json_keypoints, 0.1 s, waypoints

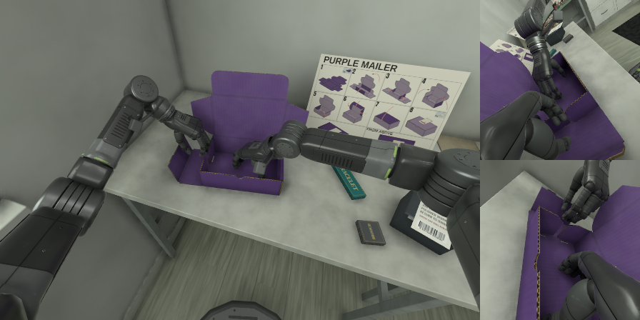R 530 1 17, 1 1 -100, 57 82 2, 80, tips 15 -1 124, 21 94 125, 4 94 125, -12 95 122, -27 95 107. L 560 172 75, 0 -5 -100, 5 100 -5, 25, tips 15 -27 124, 23 -67 125, 7 -67 125, -10 -40 66, -21 -39 60. Base. Head 3 44. Camera 109 5 544, 67 4 -74, 5 -100 0
{"right": {"points": [528.8, -0.6, 136.9, 501.8, -40.3, 16.1, 558.9, 42.1, 17.8], "thumb": [14.9, -1.3, 124.4], "index": [21.1, 94.0, 125.5], "middle": [4.2, 94.1, 125.2], "ring": [-12.2, 95.1, 121.7], "little": [-27.4, 94.7, 107.1]}, "left": {"points": [559.4, 178.2, 194.7, 560.7, 194.4, 73.6, 558.4, 149.5, 76.0], "thumb": [15.1, -26.9, 124.3], "index": [23.4, -67.1, 125.4], "middle": [6.6, -66.9, 125.3], "ring": [-9.8, -40.4, 66.0], "little": [-21.5, -39.3, 59.6]}, "base": [0.0, 0.0, 0.000], "head": [0.052, 0.768]}

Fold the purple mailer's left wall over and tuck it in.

{"right": {"points": [527.3, -2.0, 131.4, 504.9, -34.4, 10.1, 554.3, 36.4, 12.9], "thumb": [16.1, 6.6, 125.4], "index": [21.1, 94.2, 125.5], "ring": [-12.1, 95.3, 121.7], "little": [-27.7, 96.0, 106.9]}, "left": {"points": [560.8, 210.5, 232.6, 561.8, 226.6, 111.7, 559.5, 182.1, 113.9], "thumb": [15.2, -27.6, 124.3], "index": [23.4, -66.7, 125.4], "middle": [5.8, -66.1, 124.8], "ring": [-9.8, -40.4, 66.1], "little": [-21.2, -39.3, 59.7]}, "base": [0.0, 0.1, 0.000], "head": [0.058, 0.767]}
